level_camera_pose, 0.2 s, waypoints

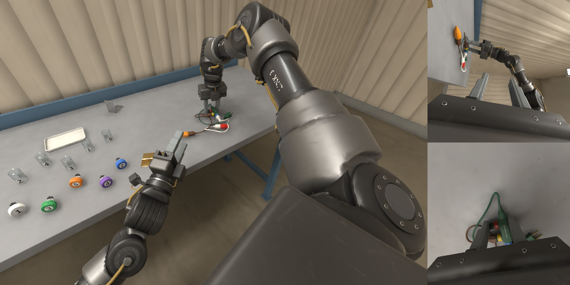R -10 467 746, -4 99 13, 95 0 30, 39. L -92 360 409, 27 -22 94, -6 -97 -21, 45. Camera 487, 0 67 74, 100 0 0
R498617437496599513595500530039 L477590352527478594494403479045

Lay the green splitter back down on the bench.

R498617437496599514595500530052
